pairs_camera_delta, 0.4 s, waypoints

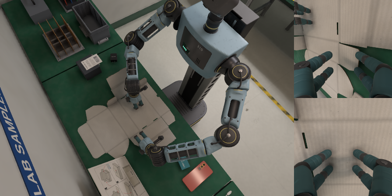R -76 28 1172, -3 40 92, 59 75 -31, 41, tips 19 -30 131, 19 28 131, -19 27 131, -19 -29 131. L -35 231 1048, -38 -13 92, 45 84 31, 44, tips 18 32 132, 19 -28 131, -19 -28 131, -19 32 132. Base. Camera 1102, 2 -40 -91

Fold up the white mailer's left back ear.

R: position x=-1 y=+3 z=+9 rotation rx=+0.1 ry=+0.2 rz=+0.0 grip=-2 thumb thumb_x=+0 thumb_y=+4 thumb_z=+0 index index_x=+0 index_y=+2 index_z=+1 middle middle_x=+0 middle_y=+2 middle_z=+1 ring ring_x=+0 ring_y=+2 ring_z=+0 | L: position x=-15 y=-31 z=-22 rotation rx=+0.5 ry=-0.2 rz=+0.2 grip=-17 thumb thumb_x=+0 thumb_y=-7 thumb_z=-1 index index_x=+0 index_y=+0 index_z=+0 middle middle_x=+0 middle_y=+0 middle_z=+0 ring ring_x=+0 ring_y=-7 ring_z=-1 | base forward=+0 left=+0 turn_left=+0.0
